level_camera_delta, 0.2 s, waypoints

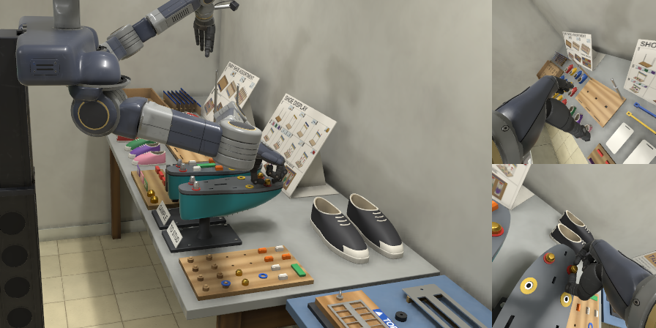R 97 599 1525, 5 100 0, 96 -5 27, 12, tips 17 28 107, 18 64 108, 7 45 62, -10 42 56, -22 41 51. L -115 324 2089, 0 100 0, -1 0 -100, 96, tips 15 12 123, 21 -106 124, 4 -106 125, -13 -107 122, -28 -104 102. Base. Camera 753, 2 33 94, 100 -6 0

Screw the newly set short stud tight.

R501500501501449501499t500501500i500500500m500498507r500500503l500499503 L500500500500500500500 B500500500
